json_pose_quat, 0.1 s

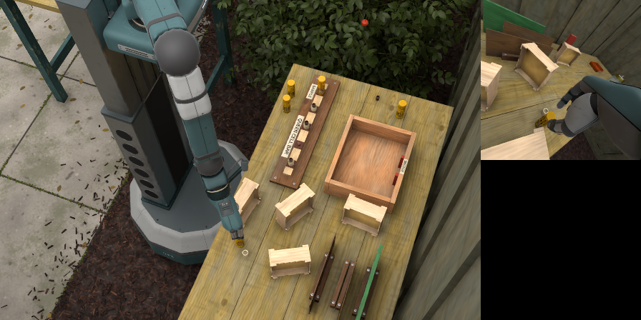R 430 -360 106, 6 6 -100, 60 -80 -1, 16, tips 15 25 124, 16 68 125, 7 43 74. Camera 800 -906 1662, -25 42 -87, 92 39 -8
{"arm": {"position": [0.430, -0.360, 0.106], "rotation": [0.017, -0.947, -0.318, -0.039], "gripper": 0.016, "thumb": [0.015, 0.025, 0.124], "index": [0.016, 0.068, 0.125], "middle": [0.007, 0.043, 0.074]}}

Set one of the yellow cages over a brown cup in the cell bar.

{"arm": {"position": [0.428, -0.367, 0.089], "rotation": [0.013, -0.949, -0.312, -0.042], "index": [0.015, 0.069, 0.125]}}
